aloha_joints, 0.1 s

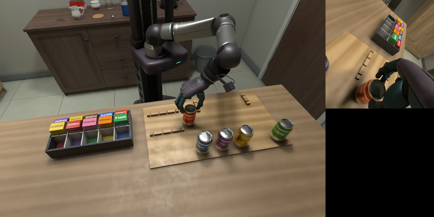R joints -44 76 -96 84 43 84 69, 538 -103 99, 1 0 -100, -37 -93 -1, 48, tips 15 14 124, 24 78 126, 6 77 126, -10 40 66, -21 39 59. Torso joints 561. Base. Camera 905 -419 623, -59 31 -74, 49 87 -3
[-0.773, 1.324, -1.683, 1.474, 0.744, 1.465, 1.212, 0.50, 0.015, 0.014, 0.124, 0.024, 0.078, 0.126, 0.006, 0.077, 0.126, -0.010, 0.040, 0.066, -0.021, 0.039, 0.059, 0.561, 0.000, 0.000, 0.000]

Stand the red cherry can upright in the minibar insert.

[-0.773, 1.326, -1.682, 1.475, 0.744, 1.465, 1.210, 0.34, 0.015, 0.013, 0.124, 0.024, 0.072, 0.126, 0.006, 0.076, 0.126, -0.010, 0.041, 0.066, -0.021, 0.039, 0.060, 0.561, 0.000, 0.000, 0.000]
